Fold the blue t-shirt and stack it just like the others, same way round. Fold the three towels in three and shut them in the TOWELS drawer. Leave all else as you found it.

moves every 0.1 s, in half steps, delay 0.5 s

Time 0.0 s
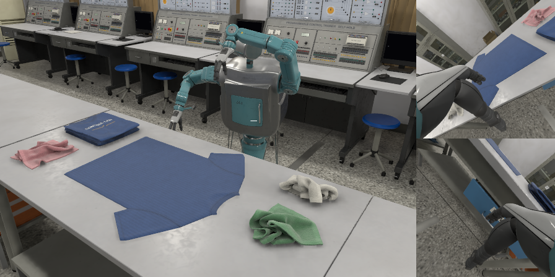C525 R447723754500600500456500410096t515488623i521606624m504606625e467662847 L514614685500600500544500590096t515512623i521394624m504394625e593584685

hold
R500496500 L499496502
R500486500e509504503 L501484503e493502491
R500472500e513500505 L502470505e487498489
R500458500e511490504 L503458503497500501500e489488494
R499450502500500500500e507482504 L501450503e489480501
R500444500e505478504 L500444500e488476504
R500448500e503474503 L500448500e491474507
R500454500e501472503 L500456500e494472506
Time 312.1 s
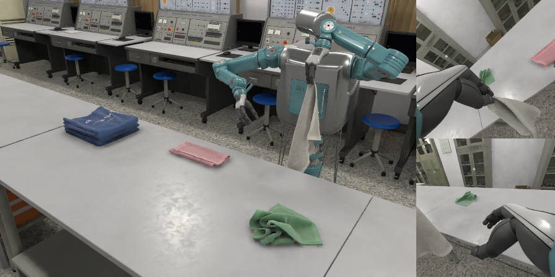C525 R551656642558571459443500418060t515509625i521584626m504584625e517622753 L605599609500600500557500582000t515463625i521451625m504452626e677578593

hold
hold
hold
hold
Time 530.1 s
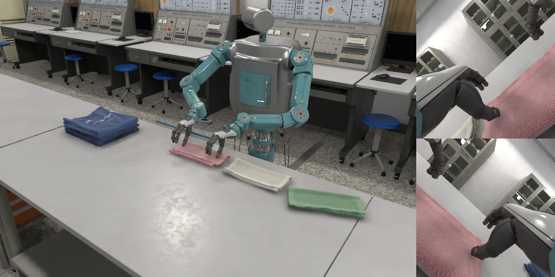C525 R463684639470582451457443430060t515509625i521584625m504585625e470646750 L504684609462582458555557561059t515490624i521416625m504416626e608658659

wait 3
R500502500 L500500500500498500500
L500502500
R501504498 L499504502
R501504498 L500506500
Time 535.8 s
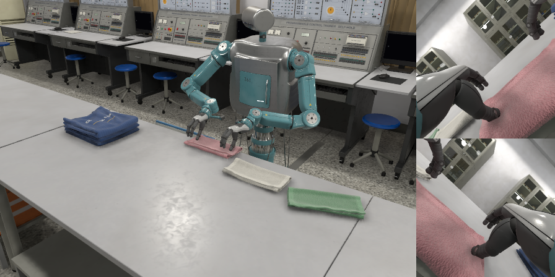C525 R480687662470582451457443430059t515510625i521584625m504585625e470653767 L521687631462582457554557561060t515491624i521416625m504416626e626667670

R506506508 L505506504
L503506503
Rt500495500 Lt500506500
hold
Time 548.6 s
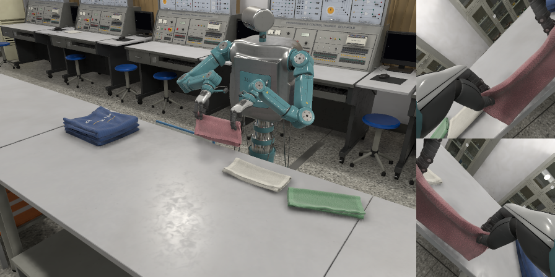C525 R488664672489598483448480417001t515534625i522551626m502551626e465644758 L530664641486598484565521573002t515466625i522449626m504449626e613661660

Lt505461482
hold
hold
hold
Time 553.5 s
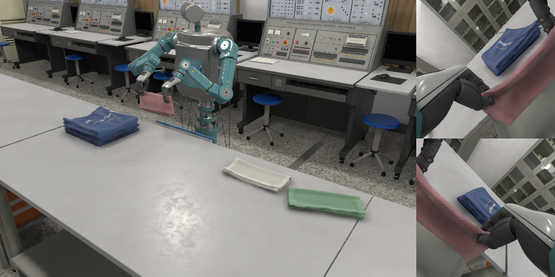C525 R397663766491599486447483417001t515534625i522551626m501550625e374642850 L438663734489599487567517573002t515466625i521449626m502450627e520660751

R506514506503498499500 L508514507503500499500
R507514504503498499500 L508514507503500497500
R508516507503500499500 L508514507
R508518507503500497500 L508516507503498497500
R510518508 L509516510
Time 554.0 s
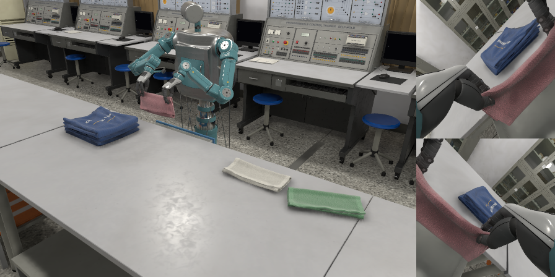C525 R398665767492599487446485417001t515534625i522551626m501550625e374644851 L439665735490599488567516573002t515466625i521449626m502450627e522661752

R508518507503500499500 L509518510503500497500
R509520510505500498500 L511520510
R511522510505498498500 L511522510503500497500
R511524510505498498500 L511524510503498497500
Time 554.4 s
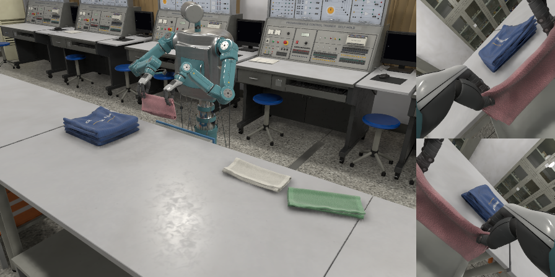C525 R399668768492599489447486416001t515534625i522551626m501550625e375645852 L441668736491599490567514573002t515466625i521449626m502450627e523662753

R511524510 L511524510503498497500
R513526511503500497500 L513526511505500498500
R515528512505498498500 L515526512505500498500
R514530513505498498500 L516528514504500495500t505461481
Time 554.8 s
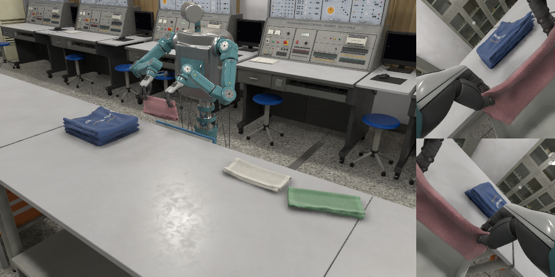C525 R402673770495600492447490416001t515534625i522551626m501550625e376647853 L443673739493599492567510574002t515467625i521449626m502450627e526664755

R514532513505500498500 L516530516504500495500
R516532514505500498500 L518532517503500497500
R518532515505500498500e506508508 L518534515503500497500
R519534517503500497500e505508510 L520536515505500498500
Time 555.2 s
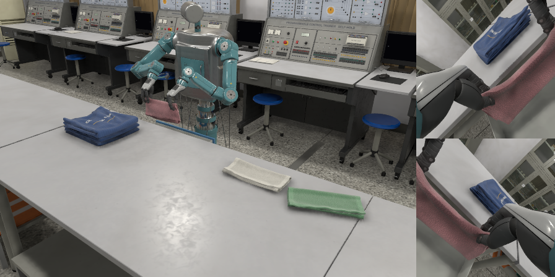C525 R405679772496600494448493415001t515534625i522551626m501550625e377649854 L446678741495600495566507574002t515467625i521449626m502450627e530665758

R519536517503500497500 L519536517506500496500
R519538517505500498500 L521536520m503515491
R521540518506500496500 L521538518504500495500
R521540518506500496500 L521540518506500496500i497526487
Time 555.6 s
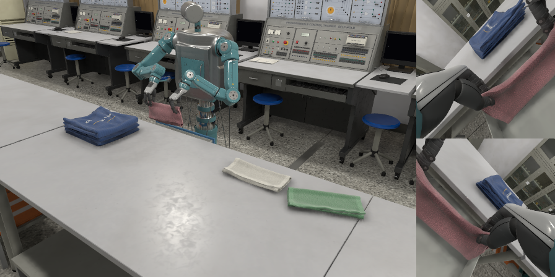C525 R408684775498600497448497415001t516534625i522551626m501550625e379652856 L449684744498600497567504575002t515467625i521449626m502450627e534667761

R521540520505500498500 L521542518506500496500m502516491
R521542520505500498500 L521542520503500497500e528500512
R521544520505500498500 L521544520503500497500
R519544519506500496500 L519544517506500496500
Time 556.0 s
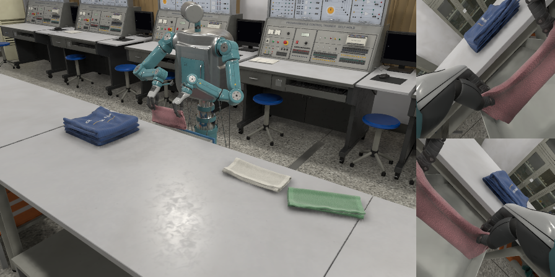C525 R413693779501600501448501415001t515534625i522551626m501550625e381655859 L454693749501600501567499575002t515467625i521449626m504450627e540668764

R519544519506500496500 L519546519506500496500
R518546521505500498500 L521546520504500495500
R520546522505500498500e511510510 L520546522503500497500
R518546521505500498500e509508510 L518546521503500497500
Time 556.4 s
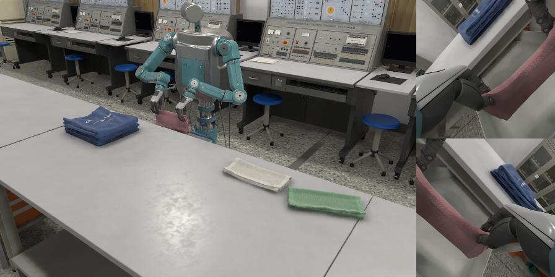C525 R417703784503600505448505415001t515534625i522550626m501550625e384658861 L459702753503600504567495574002t515467625i521451625m503450627e545668767

R517546519e511510510 L517548519503500497500
R512548515503500497500 L514548513503500497500
R509548510505500498500 L509546510505500498500
R503548503506500496500 L503546503506500496500
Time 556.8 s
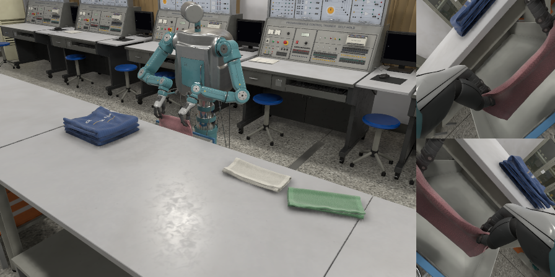C525 R421711788505600508448509415001t515534625i522550626m502550625e387661864 L462711757506600507566491574002t515467625i521451625m503450627e549669771

R499548497508500496500 L499548497506500494500
R493542491508500496500 L494544492506500494500
R488538485508500494500 L488540485506500494500
R484534478508500494500 L484534480506500494500
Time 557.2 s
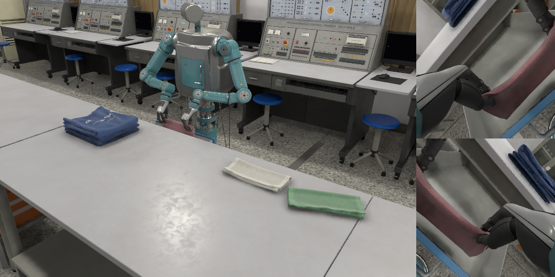C525 R424721791507599511448513416001t515534625i522550626m502550625e390663866 L466721760508599509566487574002t515467625i521451625m503450627e552669774

R481532475508500494500i496475487 L483532475508500494500
R481530475508500494500 L483530475508500494500
R483526477508500496500 L483528475506500494500
R484524478506500496500e502494471 L483524477506500494500
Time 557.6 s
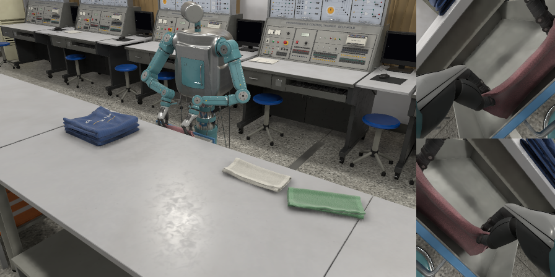C525 R424731790510598516448519416001t515534625i522550626m502550625e392665864 L465731760513598514565481573002t515468625i521451625m503450627e548671774

R484524480506500496500 L484524478506500496500
R484524480508500496500 L486524480506500496500
R487522483508500496500 L488522481506500496500
R487520483506500496500 L487520483506500496500
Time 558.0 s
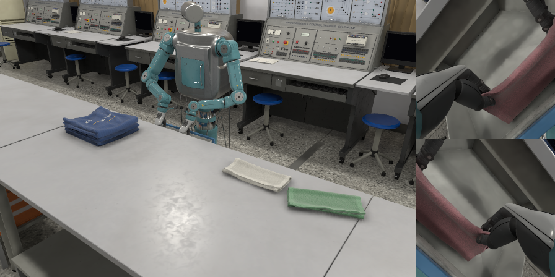C525 R420738785514597522449526418001t515534625i522550626m502550625e394664858 L462738755517597519564474572002t515468625i521451625m503450627e540671771

R486520485506500496500 L488520485504500495500
R489518483505500498500 L488518485504500495500
R490516486505500498500 L490516486506500496500
R492514487505500498500 L491514484506500496500
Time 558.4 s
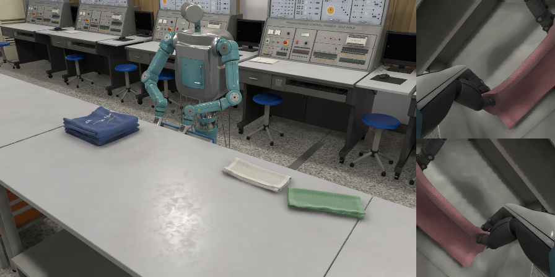C525 R417743781517595528450532419001t515534625i522550626m502550625e395663851 L458743750521595524563468571002t515468625i521451625m503450627e533671769

R489512488505500498500 L490512486
R490512486503500497500 L490512486503500497500
R489512488503500497500 L491512489503500497500
R491510489505500498500 L491510489503500497500
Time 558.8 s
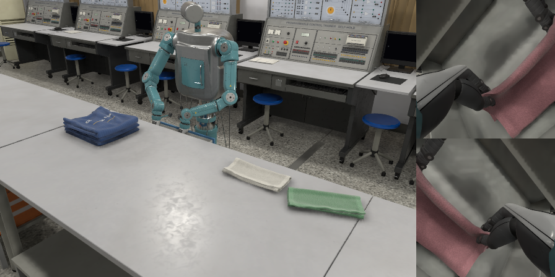C525 R415747778520593531451537421001t515534625i522550626m502550625e397663846 L456747747524593528562463569002t515468625i521451625m503450627e527671767

R491508489 L491508489503500497500
R491508489503498499500 L491508489503500497500
R491508489503500497500 L493508489503500497500
R496504492503500499500 L494504492
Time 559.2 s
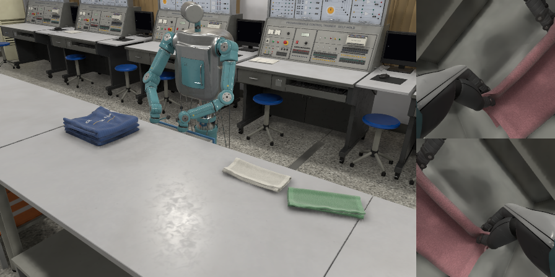C525 R412750775522591534452540422001t515534625i522550626m502550625e400662842 L454750744527591530561460568002t515468625i521451625m503450627e521670766

hold
hold
hold
hold
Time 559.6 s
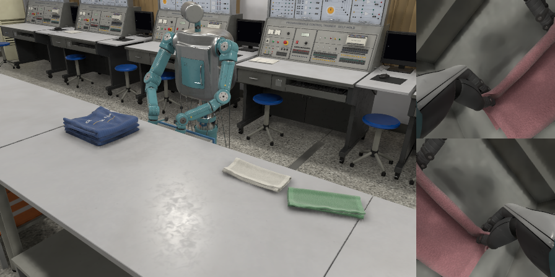C525 R411752773523590537453543423001t515534625i522550626m502550625e402661837 L452752742529590532560457567002t515468625i521451625m503450627e516668765

hold
R500502500
L501502498
hold
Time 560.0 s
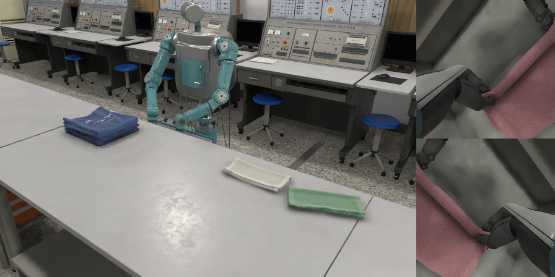C525 R411752772523590537453544423001t515534625i522550626m502550625e403661836 L452752742529590533560456567002t515468625i521451625m503450627e516668765

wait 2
Rt504536483i497477488m503490494 L500498500t504462483i497521489m502513493
Rt502519493i499495497m502501498 Lt502480493i499505497m501499497
R498498499t500492500i500518502m501519501 L501498498t500506499i500482501m501483499
R499496497t500479500i500527500m502527501 L501496498t500518499i500470501m500476500
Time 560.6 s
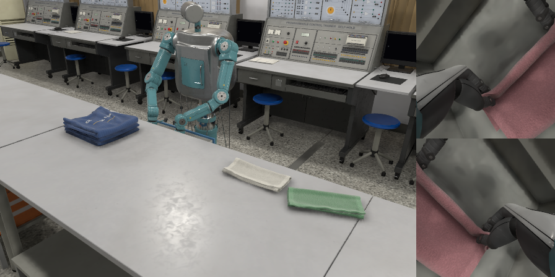C525 R411752772523590537453544423001t515534625i522550626m502550625e403661836 L452752742529590533560456567002t515468625i521451625m503450627e515668765

R497494497t500476499i499526498m502521499 L499494497t500522499i499475499m501474499
R498494495t500483500m502515499 L497494497i500482498m501483499
R496494494t500495499i500506499m501506499 L496494494t500506500i500495499m501493499
R496494492 L494494494
R494492492t500501500 L494494492
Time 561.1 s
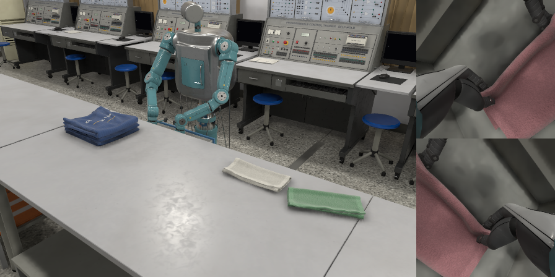C525 R410752772523590537453544423021t515529625i522564627m502566626e403661836 L452751741529590533560456567020t516471624i521436627m504436626e516668765

R493494489 L493494491t500499500i500501500
R493496491 L494496492
R494496492 L494496492
R496496494 L494496494
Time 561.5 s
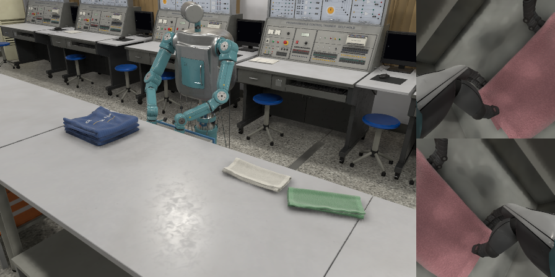C525 R410750771523590537453544423051t515514624i521580625m504580625e403660835 L451750740529590533560456567051t515487624i521420625m504420625e515668764

R498498495499500502500 L495498496497500501500
R497498497 L497498497
R499498497497500501500
R499500497
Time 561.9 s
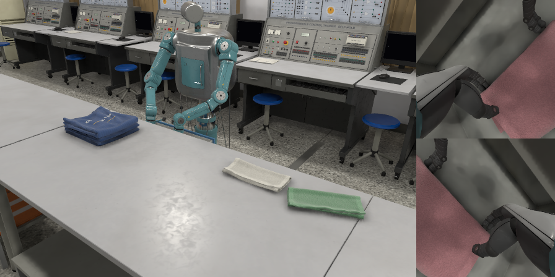C525 R408749769523590537453544423051t515514624i521580625m504580625e403659834 L450749738529590533560456567050t515486624i521421625m504421625e514667763

hold
hold
hold
R501488503t500496500i500504500m500505500 L500490500497500501500t500505500i500495500m500495500
